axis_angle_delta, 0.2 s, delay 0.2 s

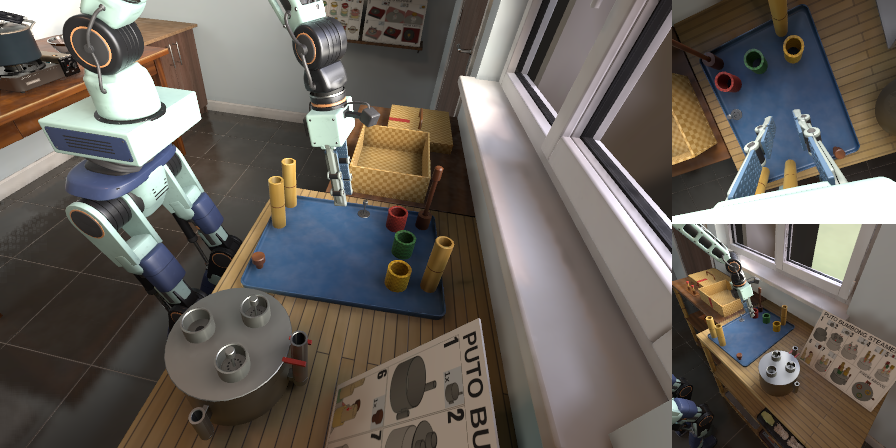R 552 -75 181, 21 -2 -98, -9 -100 0, 33. Base. Camera 634 -643 586, -12 75 -66, 98 20 6

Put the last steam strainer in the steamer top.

position: 2.6 9.5 -3.3; rotation: 0.02 -0.02 1.00 9.8
